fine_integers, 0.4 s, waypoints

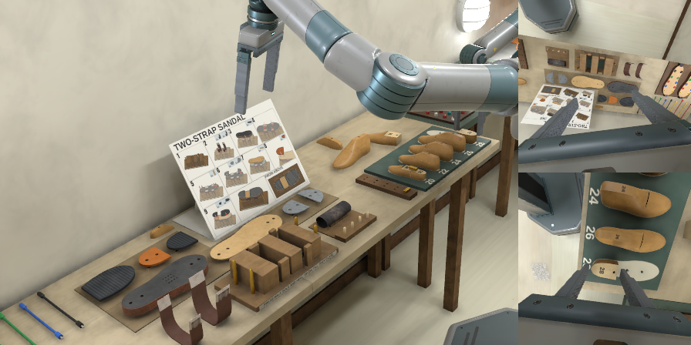R 312 -447 46, 0 0 -100, 96 -30 0, 74. L 623 500 490, 20 0 -98, 0 100 0, 128. Base. Camera -21 1701 1001, 42 -78 -46, -89 -44 -8
31181,-44702,4574,-25280,-18631,-57,7393,62333,49951,49002,5,29398,-32,12800,0,0,0

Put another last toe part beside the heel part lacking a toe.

32840,-44333,6238,-24036,-20201,-47,7393,62296,49984,49001,2,29399,-50,12800,-1,-1,0
